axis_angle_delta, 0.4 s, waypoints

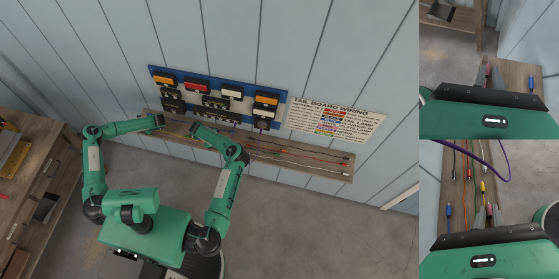R 655 -144 26, 1 -71 -71, -100 0 -1, 17. L 654 379 25, -1 72 -70, 100 1 0, 16. Base. Camera -94 -419 1713, 41 19 -89, 28 -96 -8

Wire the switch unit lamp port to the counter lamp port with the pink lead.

right position: 0.0 0.0 -0.9; rotation: 0.17 -0.80 0.58 0.1
left position: 0.5 0.0 -1.0; rotation: -0.73 -0.59 -0.36 0.1
base: 0.0 0.0 0.0
